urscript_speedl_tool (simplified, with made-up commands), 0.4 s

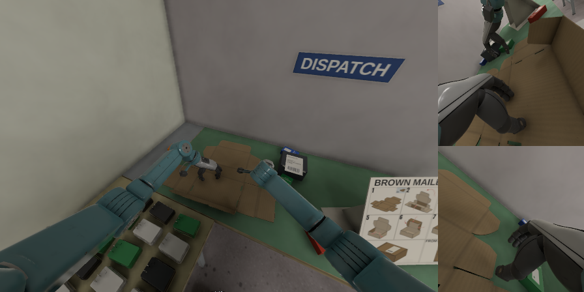R 210 564 436, 9 98 16, 54 -18 82, 57, tips 15 11 124, 21 82 125, 4 82 125. L -45 585 440, 1 100 1, -98 1 -21, 53, tips 16 -14 124, 21 -83 125, 4 -81 125. Base. Camera 602, 0 65 76, 100 0 0

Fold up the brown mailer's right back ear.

right: speedl(in_tool([0.010, 0.019, 0.040, -0.06, -0.12, 0.11]), a=5)
right: rq_move(104)
right: set_thumb([0.000, 0.000, 0.000])
right: set_index([0.000, 0.000, 0.000])
right: set_middle([0.000, 0.000, 0.000])
left: speedl(in_tool([0.000, 0.000, 0.000, 0.00, 0.00, 0.00]), a=5)
left: rq_move(111)
left: set_thumb([0.000, 0.000, 0.000])
left: set_index([0.000, 0.000, 0.000])
left: set_middle([0.000, 0.000, 0.000])
set_base([0.000, 0.000, 0.000])
